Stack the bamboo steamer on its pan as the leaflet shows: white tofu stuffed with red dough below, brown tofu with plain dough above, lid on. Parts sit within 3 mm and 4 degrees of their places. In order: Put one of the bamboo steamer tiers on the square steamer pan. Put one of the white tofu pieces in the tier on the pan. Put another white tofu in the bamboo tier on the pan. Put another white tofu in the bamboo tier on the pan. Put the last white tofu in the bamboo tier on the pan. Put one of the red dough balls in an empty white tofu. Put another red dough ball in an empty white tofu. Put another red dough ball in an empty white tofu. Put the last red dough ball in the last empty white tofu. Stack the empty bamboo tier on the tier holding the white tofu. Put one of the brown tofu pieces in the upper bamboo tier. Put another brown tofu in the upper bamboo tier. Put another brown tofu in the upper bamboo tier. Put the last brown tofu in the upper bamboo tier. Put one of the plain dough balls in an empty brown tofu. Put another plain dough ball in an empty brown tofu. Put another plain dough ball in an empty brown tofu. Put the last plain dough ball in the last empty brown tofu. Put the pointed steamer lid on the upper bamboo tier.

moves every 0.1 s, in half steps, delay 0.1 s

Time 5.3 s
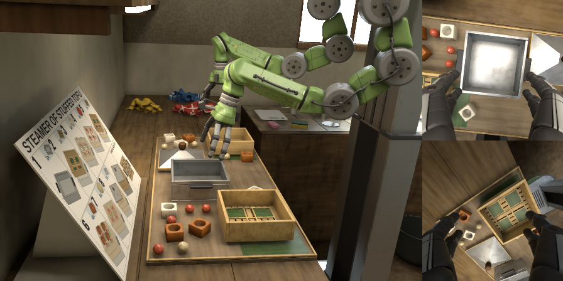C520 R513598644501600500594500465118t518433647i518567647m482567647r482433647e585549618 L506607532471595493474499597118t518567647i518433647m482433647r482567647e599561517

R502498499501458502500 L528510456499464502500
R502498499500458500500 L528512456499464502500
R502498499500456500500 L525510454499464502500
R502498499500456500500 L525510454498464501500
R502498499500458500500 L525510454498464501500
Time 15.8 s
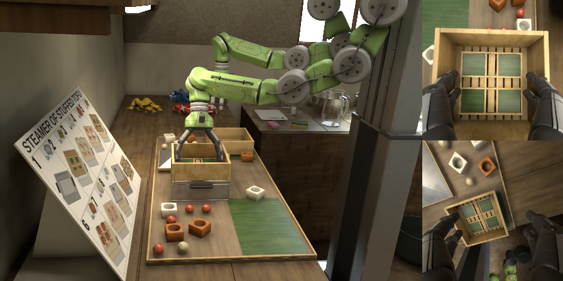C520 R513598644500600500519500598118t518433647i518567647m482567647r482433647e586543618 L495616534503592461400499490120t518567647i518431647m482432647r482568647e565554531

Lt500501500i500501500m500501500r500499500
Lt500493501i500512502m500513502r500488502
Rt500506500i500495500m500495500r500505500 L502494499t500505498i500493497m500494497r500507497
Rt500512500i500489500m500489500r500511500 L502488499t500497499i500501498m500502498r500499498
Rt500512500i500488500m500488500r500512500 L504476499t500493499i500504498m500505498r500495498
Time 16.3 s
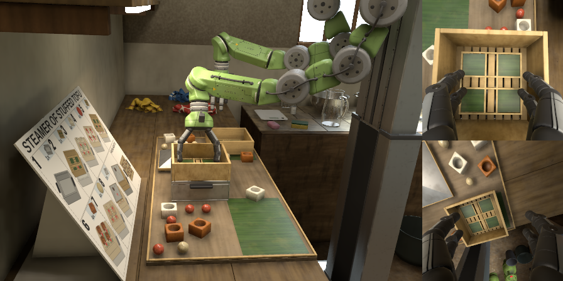C520 R513598644500600500519500598107t518439647i518562647m482562647r482438647e586543618 L495615534503592461400499490108t518563647i518439648m482440648r482560648e565553531

Ri500489500m500489500r500511500 L503462497t500487499i500508499m500509499r500491499
Rt500504500i500488500m500488500r500512500 L507450496502504499500t500488499i500510499m500511499r500490499
Rt500503500i500488500m500488500r500512500 L519444495502508499500t500491500i500511500m500512500r500489500
Rt500505500i500488500m500488500r500512500 L531446494501512498500t500495500i500511500m500512500r500488500
Rt500507500i500488500m500488500r500512500 L539454492503518497500t500496500i500512500m500513500r500488500
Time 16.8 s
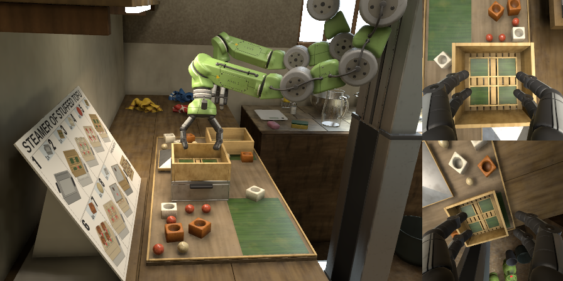C520 R513598644500600500519500598077t518450647i518543647m482543647r482457647e586543618 L499601533500593463400499498076t518547647i518455647m482458647r482543647e570551530

Rt500509500i500488500m500488500r500512500 L545468490503522495500t500495500i500512500m500512500r500488500
Rt500509500i500488500m500488500r500512500 L547480492503522495500t500493500i500512500m500512500r500488500
Rt500509500i500488500m500488500r500512500 L547488492503522495500t500492500i500512500m500512500r500488500
Rt500510500i500488500m500488500r500512500 L547498490503524495500t500489500i500512500m500512500r500488500
Rt500512500i500488500m500488500r500512500 L547504490503524495500t500488500i500512500m500512500r500488500
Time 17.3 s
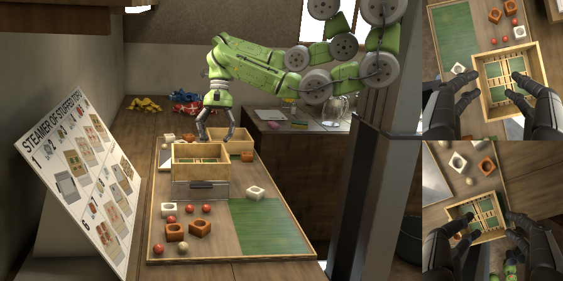C520 R513598644500600500519500598049t518462647i518527647m482527647r482473647e586543618 L510597531495594467402502518051t518537647i518471647m482474647r482528647e584553525

Rt500512500i500488500m500488500r500512500 L547506492503522495500t500488500i500513500m500512500r500488500
Rt500513500i500494500m500494500r500506500 L547506492502522493500t500488500i500512500m500505500r500493500
Rt500513500i500494500m500494500r500506500 L547506492502522493500t500488500i500506500m500505500r500495500
Rt500507499i500498499m500498499r500502499 L547506490503522495500t500488500i500504500m500503500r500496500
Rt500509496i500484494m500484494r500516494 L547508490503522495500t500489496i500519492m500520492r500480492
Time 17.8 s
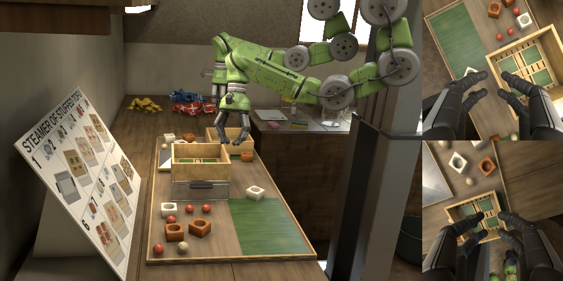C520 R513598644500600500519500598019t518481647i518516647m482516647r482484647e586543618 L523599529493595471408505539018t518518647i518484647m482484647r482516647e597555520

Rt500503500i500498500m500498500r500502500 L547512490501522496500t500499500i500502500m500502500r500498500
Rt500505499i500493498m500493498r500507498 L547514492501522496500t500497499i500505498m500504498r500496498
Rt500513496i500485493m500485493r500515493 L546516492502522493500t500501502i500492503m500492503r500507503
Rt500501501i500505502m500505502r500495502 L546522492502522493500m500495502
Rt500497502m500508503r500492503 L541534491501520496500i500495502
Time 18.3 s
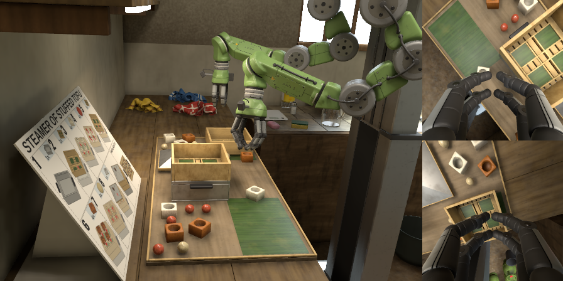C520 R513598644500600500519500598001t518490645i518506644m482508645r482492645e586543618 L536604527491596474420508559010t518514646i518488646m482487646r482513646e611557515

L537546492501518496500
Ri500505501 L528556495501514498500
L516564498
L506562500500502500500
L504554499
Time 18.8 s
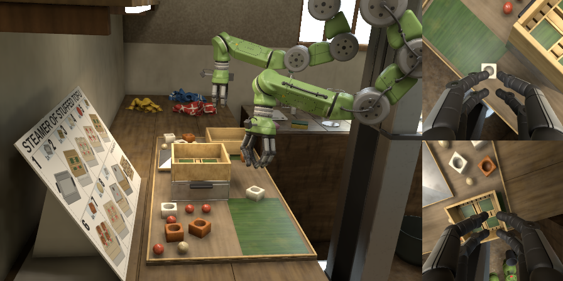C520 R513598644500600500519500598012t518486647i518514646m482514647r482486647e586543618 L541620526491596475426510566012t518514646i518486647m482486647r482514646e617563512

L502544499
L502532499
R502498499 L502518499
hold
hold
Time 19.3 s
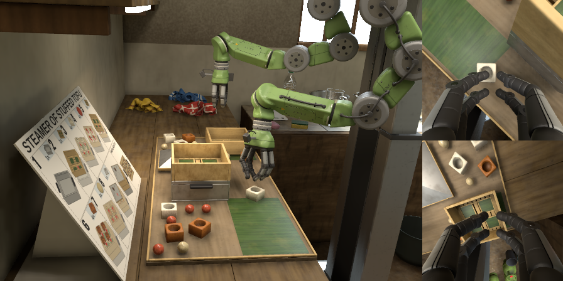C520 R513598644500600500519500598013t518486647i518514646m482514647r482486647e586543618 L541627526491597475425510566012t518514646i518486647m482486647r482514646e617565512

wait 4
L502498499
hold
hold
L502522499
L502544501499500498500
L502546499
